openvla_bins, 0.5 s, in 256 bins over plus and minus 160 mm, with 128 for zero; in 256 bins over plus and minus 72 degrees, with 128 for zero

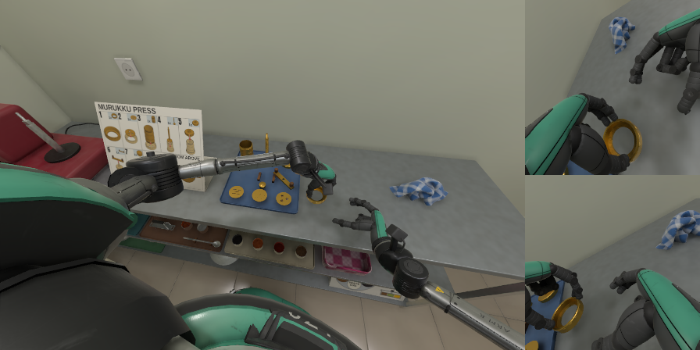R 266 116 559, -57 -16 80, 74 -53 42, 83, tips 15 -2 125, 24 96 125, 6 96 125, -10 40 66, -21 39 60. L 192 55 603, 2 65 76, -90 34 -27, 52, tips 15 -12 125, 24 -79 125, 6 -79 125, -10 -42 56, -22 -42 51. Base. Head 23 46. Camera 559, -3 -65 -76

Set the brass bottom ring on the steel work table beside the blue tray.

128 128 128 128 128 128 222 128 128 128 128 128 128 128 128 128 128 128 128 128 128 128 134 134 131 128 131 131 99 128 128 128 128 128 128 128 128 128 128 128 128 128 128 128 128 128 128 128 128
